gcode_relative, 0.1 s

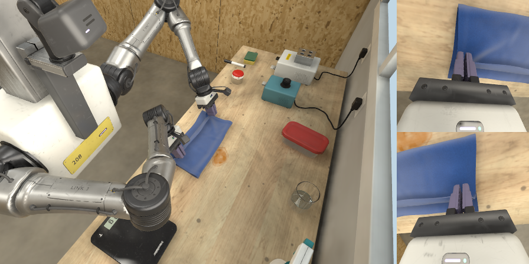R 327 153 47, 47 -5 -88, -12 -99 0, 4. L 359 416 47, 38 -5 -92, -12 -99 0, 3. Base. Camera 587 -280 743, -26 61 -75, 92 39 1

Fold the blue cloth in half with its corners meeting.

T1 G91 G1 X0.1 Y0.2 Z0.5 A0.1 B-0.1 C0.0 S30.4
T2 G91 G1 X0.0 Y0.0 Z0.0 A-0.2 B0.0 C0.0 S30.3
